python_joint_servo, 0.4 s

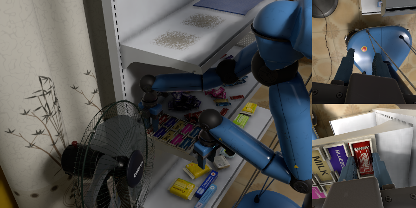R joints -31 45 42 0 -87 -60, 595 88 737, 0 0 -100, 100 1 0, 33. L joints 3 -28 142 9 -109 -15, 269 195 784, 10 -14 -99, -26 -96 11, 36. Torso joints 581. Base. Camera -126 999 1669, 49 -65 -57, -82 -57 -5
right.servo_j([-0.535, 0.785, 0.731, -0.003, -1.515, -1.042])
right.gripper.move(0.033)
left.servo_j([0.057, -0.492, 2.485, 0.151, -1.896, -0.262])
left.gripper.move(0.036)
torso.move(0.581)
base.move(0.000, 0.000, 0.000)

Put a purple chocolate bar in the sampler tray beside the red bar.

right.servo_j([-0.498, 0.729, 0.995, -0.038, -1.753, -1.158])
right.gripper.move(0.037)
left.servo_j([0.055, -0.491, 2.485, 0.150, -1.897, -0.260])
